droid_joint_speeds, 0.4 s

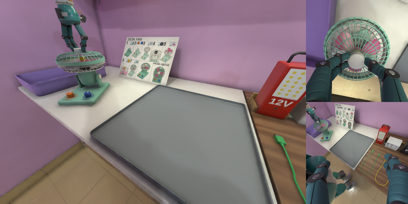R joints 34 90 29 136 123 -73 107, 308 -188 426, 39 63 -67, 79 -60 -11, 126, tips 0 -75 146, 12 74 147, -12 74 147. L joints 30 118 -47 74 -56 75 -91, 297 696 221, -2 1 -100, 45 -89 -2, 31, tips 0 24 145, 12 -23 146, -12 -25 146. Torso joints 468. Base. Head 46 32. Camera 170 64 259, 59 61 -53, 72 -70 0

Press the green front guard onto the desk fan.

[0.00, 0.01, -0.01, 0.00, 0.00, 0.00, 0.00, 0.00, 0.000, 0.000, 0.000, 0.000, 0.000, 0.000, 0.000, 0.000, 0.000, -0.01, -0.02, -0.01, 0.00, 0.00, -0.03, 0.00, 0.87, 0.000, 0.000, 0.000, 0.000, 0.000, 0.000, 0.000, 0.000, 0.000, 0.000, 0.000, 0.000, 0.000, 0.00, 0.00]
